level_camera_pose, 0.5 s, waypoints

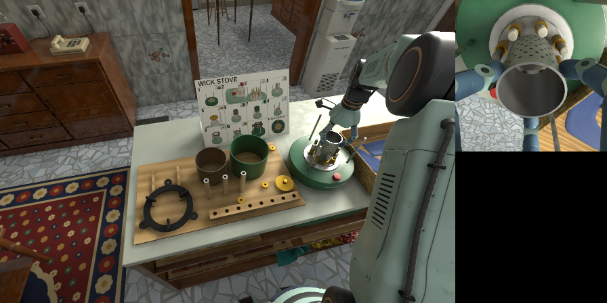R 386 542 520, 0 100 0, 92 0 38, 62, tips 0 -38 146, 34 20 146, -34 19 146. Base. Head -12 50. Camera 1534, 0 77 64, 100 0 0
R597636380500600500592500538062t500500500i500500500m500500500 B500500500 E500500

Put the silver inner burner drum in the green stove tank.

R596640380500600500592500538048t500503499i496498499m504498499
